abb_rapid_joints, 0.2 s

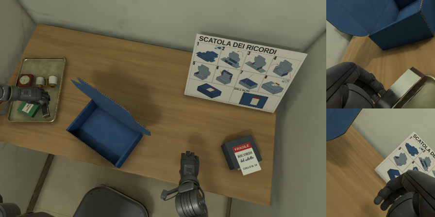R joints 64 74 -45 125 72 -67 30, 492 -252 914, 19 7 -98, 92 34 21, 26, tips 12 20 105, 18 58 105, 3 59 105, -11 59 102, -23 61 92. L joints 89 86 -86 92 121 -64 -53, 476 419 840, 6 -5 -100, -61 79 -8, 21, tips 14 -21 105, 18 -55 105, 3 -54 105, -11 -53 102, -23 -50 92. Torso joints 532. Base. Camera 384 -226 1769, 30 15 -94, 43 -90 -1
T_ROB_R: MoveAbsJ [63.9,73.8,-44.9,125.4,71.8,-67.1,30.4], vmax, fine, tool0;
T_ROB_R: g_MoveTo 25.8;
T_ROB_R: Set_thumb [12.4,20.1,104.7];
T_ROB_R: Set_index [18.1,58.5,105.3];
T_ROB_R: Set_middle [3.5,58.5,105.2];
T_ROB_R: Set_ring [-10.7,58.9,102.1];
T_ROB_R: Set_little [-23.0,60.5,91.6];
T_ROB_L: MoveAbsJ [89.3,85.9,-86.1,92.2,121.3,-64.4,-52.6], vmax, fine, tool0;
T_ROB_L: g_MoveTo 20.6;
T_ROB_L: Set_thumb [13.6,-21.0,104.5];
T_ROB_L: Set_index [17.6,-54.8,105.4];
T_ROB_L: Set_middle [3.2,-53.6,105.4];
T_ROB_L: Set_ring [-10.7,-52.6,102.3];
T_ROB_L: Set_little [-23.2,-50.2,92.0];
Set_torso [531.6];
Set_base [0.0,0.0,0.0];

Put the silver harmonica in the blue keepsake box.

T_ROB_R: g_MoveTo 25.7;
T_ROB_R: Set_thumb [12.3,20.2,104.7];
T_ROB_R: Set_middle [3.5,59.2,104.6];
T_ROB_R: Set_ring [-10.6,59.6,101.6];
T_ROB_R: Set_little [-23.0,60.7,91.6];
T_ROB_L: MoveAbsJ [91.8,88.1,-82.0,97.7,121.7,-63.3,-52.1], vmax, fine, tool0;
T_ROB_L: g_MoveTo 6.2;
T_ROB_L: Set_thumb [12.9,-42.0,97.6];
T_ROB_L: Set_index [16.8,-43.1,102.3];
T_ROB_L: Set_middle [3.7,-47.6,103.4];
T_ROB_L: Set_ring [-9.9,-49.5,101.3];
T_ROB_L: Set_little [-23.3,-50.9,92.0];
Set_base [0.2,-0.1,0.0];
